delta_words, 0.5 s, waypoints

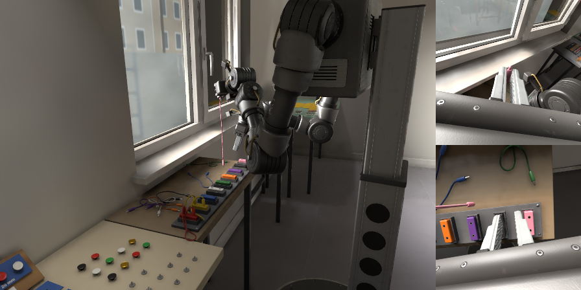R 76 388 1328, -29 95 10, 30 -1 96, 22. L 11 138 1240, -35 36 86, 93 0 38, 8. Base. Camera 1235, -1 27 96, 100 2 0

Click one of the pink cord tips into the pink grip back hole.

L right 0 close 8 B500500500
